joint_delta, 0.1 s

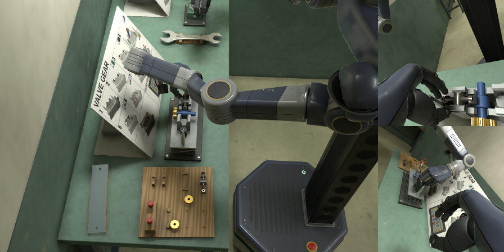R joints 77 55 -54 86 101 -98 -63, 431 -331 223, 12 27 -96, 37 88 29, 32, tips 15 24 124, 24 70 125, 6 70 125, -10 40 66, -21 39 59. L joints -14 78 -89 18 122 -102 -117, 479 -62 111, -12 0 -99, 87 48 -11, 18, tips 15 -29 124, 24 -63 125, 6 -63 125, -10 -41 59, -22 -41 54. Torso joints 665. Base. Camera 417 814 1217, 3 -56 -83, -100 -5 0

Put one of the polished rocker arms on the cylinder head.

Rt500500500i500500500m500500500r500500500l500500500 L501500500503500500501498t500498500i500500501m500500500r500501507l500500502
